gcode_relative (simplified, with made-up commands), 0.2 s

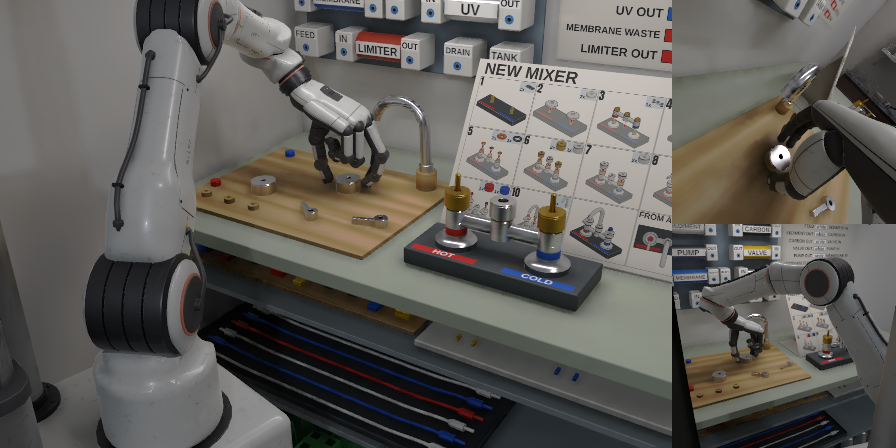R 635 272 38, 2 -3 -100, 50 -87 3, 59, tips 21 26 176, 33 106 178, 9 107 177, -14 57 93, -30 56 85. Base. Camera -274 -738 587, 59 68 -43, 74 -67 -4

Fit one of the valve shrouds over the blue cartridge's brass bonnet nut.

G91 G1 X0.0 Y-0.4 Z-2.9 A0.0 B0.0 C0.0 S58.9
